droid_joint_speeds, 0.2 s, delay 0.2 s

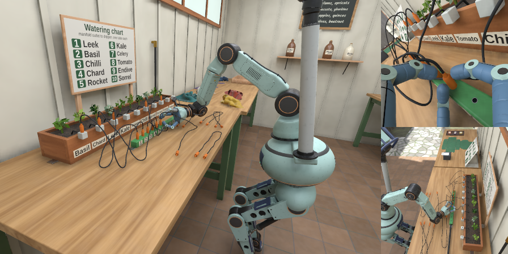R joints 7 42 109 115 75 -11, 570 146 61, 57 81 -13, 33 -37 -87, 22, tips 0 -19 133, 16 8 132, -18 8 133. Torso joints 186. Base. Camera 59 1074 418, 32 -88 -35, -93 -36 6

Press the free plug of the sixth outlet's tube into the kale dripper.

[0.32, -0.43, 0.34, -0.41, -0.10, -0.31, 0.86, 0.000, 0.000, 0.000, 0.000, 0.000, 0.000, 0.005, -0.015, -0.005, 0.000, 0.000, 0.000, 0.00]
